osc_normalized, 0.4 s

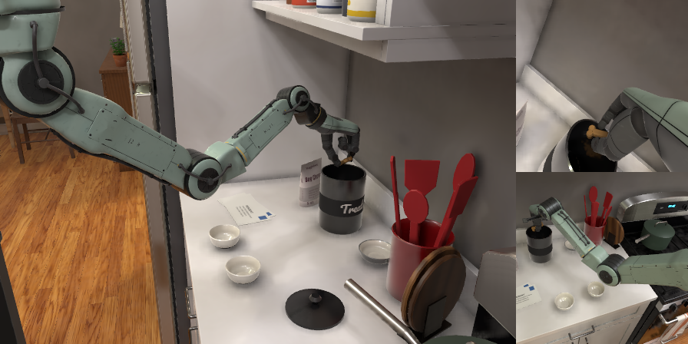R 794 368 214, 24 3 -97, 97 11 24, 10, tips 20 36 149, 21 76 150, 8 55 75, -13 52 67. Camera 283 -801 707, 20 90 -39, 98 -21 0

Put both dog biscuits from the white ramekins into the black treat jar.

[0.002, -0.006, -0.287, -0.049, 0.327, 0.001, 1.00, 0.006, 0.016, -0.009, 0.006, -0.021, -0.008, 0.000, 0.000, 0.000, 0.000, 0.000, 0.000]
